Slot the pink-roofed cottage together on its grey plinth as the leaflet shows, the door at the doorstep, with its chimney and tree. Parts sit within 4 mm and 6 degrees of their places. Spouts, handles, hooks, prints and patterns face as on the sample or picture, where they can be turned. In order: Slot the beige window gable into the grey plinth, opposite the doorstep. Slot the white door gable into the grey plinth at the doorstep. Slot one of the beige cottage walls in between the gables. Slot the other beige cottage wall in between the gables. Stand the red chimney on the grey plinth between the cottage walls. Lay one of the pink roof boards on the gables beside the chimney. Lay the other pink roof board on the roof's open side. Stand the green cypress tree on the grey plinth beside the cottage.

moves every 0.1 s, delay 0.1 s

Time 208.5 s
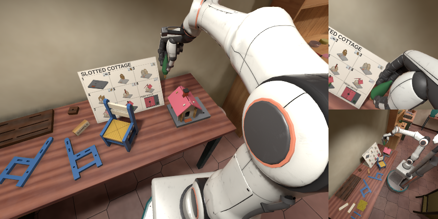C551 R509603402485599499461495592022t522544677i534588678m509587678r486561579l469559572e537531272

R552519497502500501500
R551522495503501501500
R549525492504501501500
R547526490505501500500
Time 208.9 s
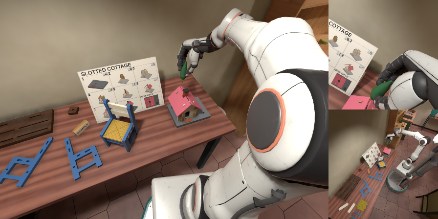C551 R531612401482598503462490592022t522544677i534588678m509587678r486561579l469559572e538531272

R545528488505501499500
R543531485505501499500
R540534482506502499500
R537536480506503498500
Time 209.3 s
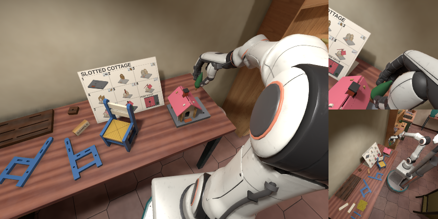C551 R550624397482598512463482591022t522544677i534588678m509587678r486561579l469559572e539531273

R533538479505503497500
R527540481505502497500
R515541486503501497500
R502540492501501498500
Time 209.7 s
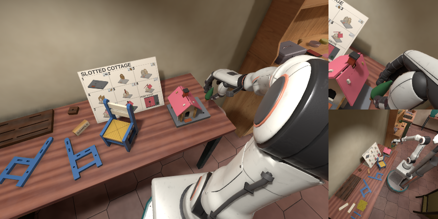C551 R564644389485597521466475591022t522544677i534588678m509587678r486561579l469559572e542531276

R495533497
R494524498
R497512499
R499504499
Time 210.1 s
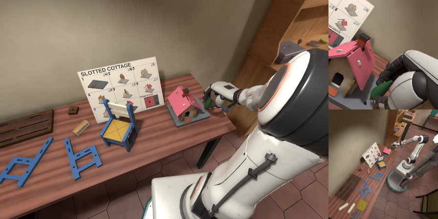C551 R562655387486597521467475591022t522544677i534588678m509587678r486561579l469559572e545532281

hold
hold
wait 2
R498500500
hold
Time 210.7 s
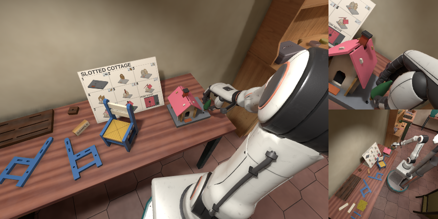C551 R562655388486597521467475591022t522544677i534588678m509587678r486561579l469559572e545532281

hold
R500499499
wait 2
R500501499
R500504499
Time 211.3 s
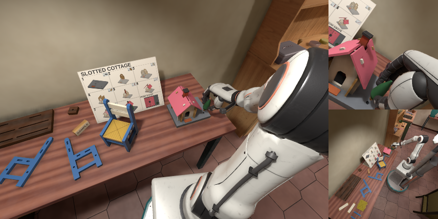C551 R562655388486597521467475591022t522544677i534588678m509587678r486561579l469559572e545532281

R500505499501499500500
R501505499
R500505499
R500506499
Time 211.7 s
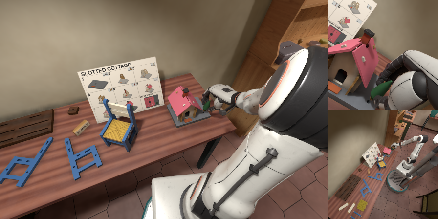C551 R562657387486597522466475590022t522544677i534588678m509587678r486561579l469559572e547533283

R500505499
R500503499
R500501498
R500501497
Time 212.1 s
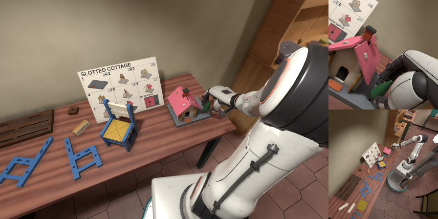C551 R562659387486597522466475590022t522544677i534588678m509587678r486561579l469559572e547533284

R500501497499500500500
R500500498498500500500
R500500501495500499500
R499500504492500499500
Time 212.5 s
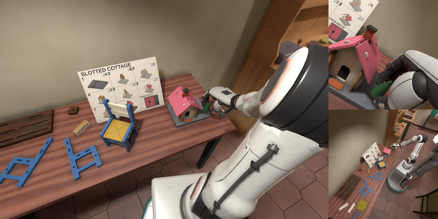C551 R562660386486597518466478591022t522544677i534588678m509587678r486561579l469559572e547533284

R499500507491500499500
R499501507492500498500
R499501506493500498500
R499501505494500499500
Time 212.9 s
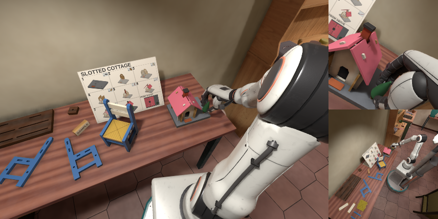C551 R562661389488599506465490593022t522544677i534588678m509587678r486561579l469559572e548534287

R499502504496500499500
R499503503497500499500
R499502501
R500502500
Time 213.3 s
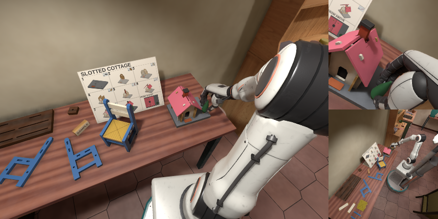C551 R561662390489599501465495594022t522544677i534589678m509587678r486561579l469559572e548534289

hold
hold
hold
Rt501505499i499496499m500498500
Rt500499500i500499500m500499500
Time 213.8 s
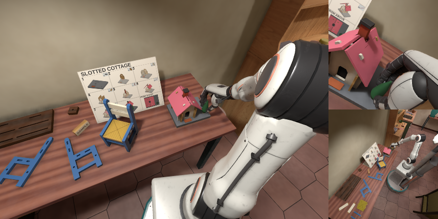C551 R561662390489599501465495594023t522543677i534589679m509587678r486561579l469559572e548534290

Ri500501500m500501500
Rt500499500i500502500m500502500
Rt500499500i500503500m500503500
Rt500497500i500503500m500503500
Rt500493500i500506500m500508500r500497504l501498504
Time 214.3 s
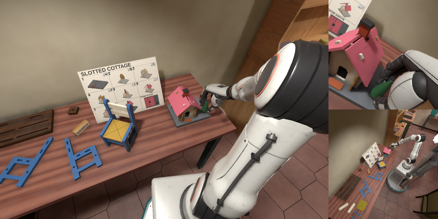C551 R561663390489599501465495594028t522541677i534592679m509589678r486561579l469559572e548534290

Rt500496500i499504500r500496505l500498504
Rm500504500r500497510l501497508
Rl500499505
Rr500499505
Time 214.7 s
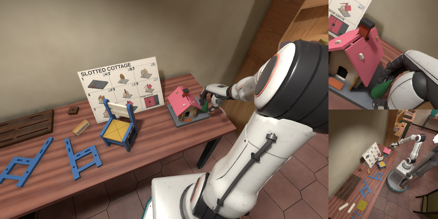C551 R561663390489599501465495594037t521537677i533596679m509596678r486557589l469556580e548534290

Rr500500503l500500502
Rr500500503l501500502
Rr500500503l501500502
Rl501500502
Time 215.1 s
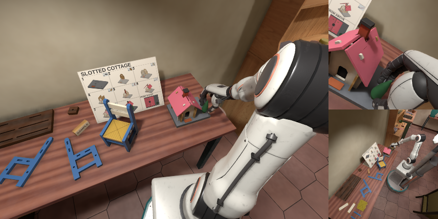C551 R561663390489599501465495594037t522537677i533596679m509595678r486557592l470556582e548534290

Rl500500502
Rr500500501
Rl500499502
R500497499
R500489499
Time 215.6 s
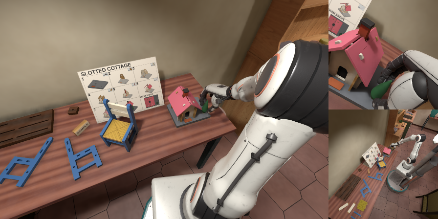C551 R561663390489599501465495594037t522537677i533596679m509595678r486557594l469556585e548534289

R500479499
R500471500
R500465500
R500459499501500500500
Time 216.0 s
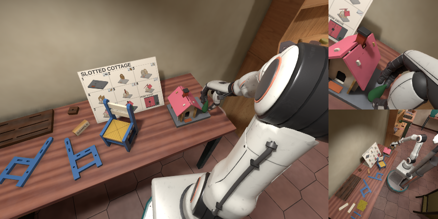C551 R561653390490599502465495594037t522537677i533596679m509595678r486557594l469555585e545532283

R500457498t500497500i500503500m500503500
R501459499t500491500i500508500m500509500
R500464500t500486500i500513500m500514500
R499472500t500483500i500516500m500517500
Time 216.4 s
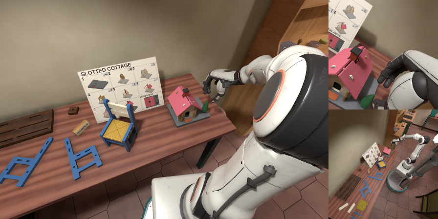C551 R562635390490599503466494594048t521532677i533601679m509601678r486557594l469555585e541531275

R499482500498500501500t500486500i500514500m500513500
R500492500
R500498500
hold
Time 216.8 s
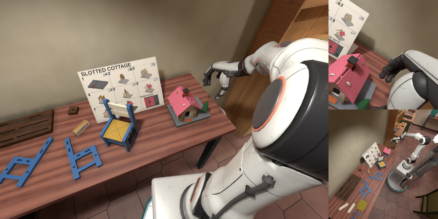C551 R561629390489599501466495594079t521516677i533617679m509616678r486557594l469555585e540531274

hold
hold
hold
hold
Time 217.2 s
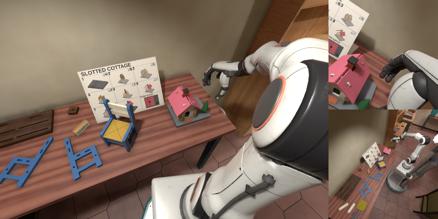C551 R561629390489599501466495594080t521516677i533617679m509617678r486557594l469555585e540531274

hold
hold
hold
hold
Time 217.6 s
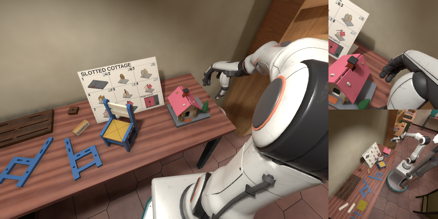C551 R561629390489599501466495594080t521516677i533617679m509617678r486557594l469555585e540531274

done
